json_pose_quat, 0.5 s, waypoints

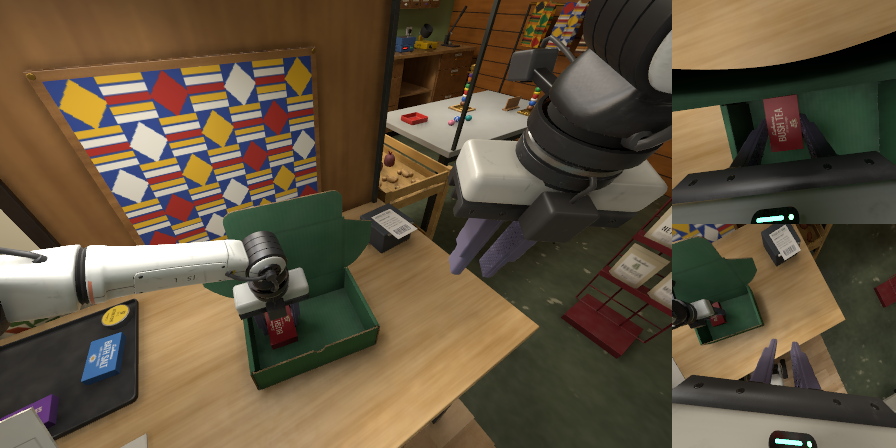R 336 -232 1110, 24 -8 -97, -32 -95 -1, 26. L 495 34 800, 14 2 -99, 14 -99 0, 56. Base. Camera 153 -18 1363, 75 -17 -64, -22 -98 0
{"right": {"position": [0.336, -0.232, 1.110], "rotation": [0.018, 0.978, -0.162, 0.127], "gripper": 0.026}, "left": {"position": [0.495, 0.034, 0.800], "rotation": [0.004, -0.995, -0.072, -0.070], "gripper": 0.056}, "base": [0.000, 0.000, 0.000]}

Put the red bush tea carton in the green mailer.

{"left": {"position": [0.495, 0.035, 0.799], "rotation": [0.004, -0.995, -0.072, -0.071], "gripper": 0.071}}
